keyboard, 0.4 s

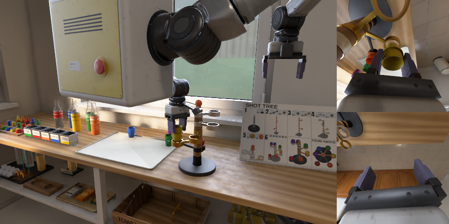R 374 56 754, 0 100 0, 96 0 -28, 94. L 36 295 923, -1 100 0, -82 0 -57, 46. Base. Camera 1294, 0 23 97, 100 0 0

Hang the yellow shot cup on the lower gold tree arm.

L> d1 f28 w2 x2
